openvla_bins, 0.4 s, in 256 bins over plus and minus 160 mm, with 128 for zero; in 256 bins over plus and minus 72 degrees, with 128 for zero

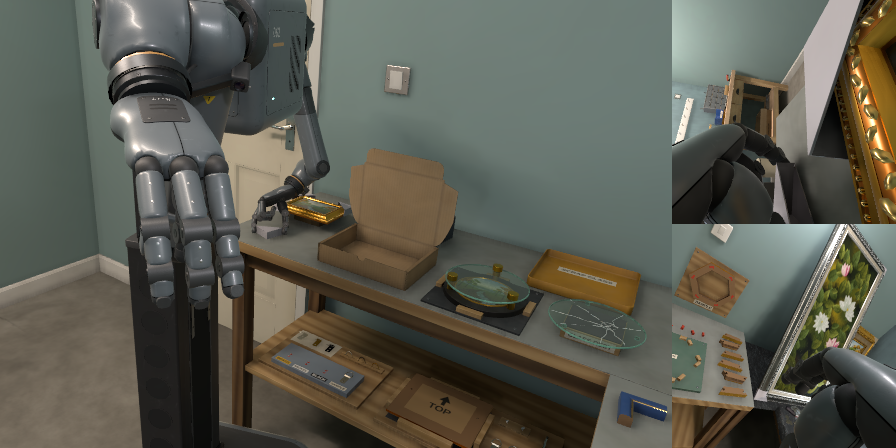R -108 31 416, 2 98 18, 43 15 -89, 96, tips 17 -13 122, 29 106 123, 6 107 125, -18 107 121. L -197 13 1570, -6 96 -28, 99 9 12, 48, tips 17 -3 124, 28 -91 125, 6 -44 71, -13 -40 63. Base. Camera 622, 7 -93 -36

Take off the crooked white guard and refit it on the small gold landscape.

128 128 128 128 128 128 255 128 128 128 128 128 128 128 128 128 128 128 128 152 100 120 127 124 127 88 128 128 128 128 128 128 128 128 128 128 128 128 128 128 128
